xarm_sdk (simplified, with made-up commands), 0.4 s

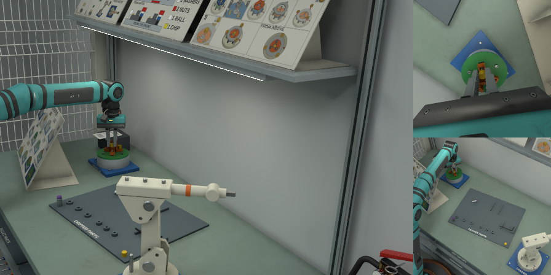R 825 -42 117, 0 0 -100, -66 75 0, 15. Base. Camera -455 -1405 797, 78 54 -33, 58 -81 4
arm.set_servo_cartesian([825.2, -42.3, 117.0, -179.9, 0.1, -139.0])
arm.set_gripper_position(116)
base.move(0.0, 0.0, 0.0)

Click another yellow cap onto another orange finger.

arm.set_servo_cartesian([825.6, -43.3, 106.0, -179.9, 0.0, -139.0])
arm.set_gripper_position(0)
base.move(0.1, 0.1, 0.0)
